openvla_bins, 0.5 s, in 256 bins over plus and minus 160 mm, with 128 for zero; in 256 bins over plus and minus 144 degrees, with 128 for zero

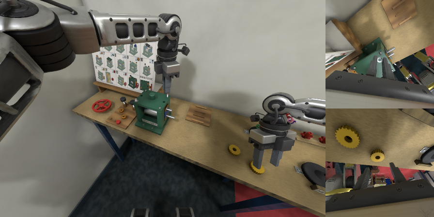R 355 187 373, 6 97 24, 99 -8 8, 55. L 15 -86 461, 0 72 70, 37 65 -67, 15. Base. Camera 1291, 0 -72 -70

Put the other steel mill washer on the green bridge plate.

128 128 128 128 128 128 129 128 131 131 128 128 128 25 128 128 128
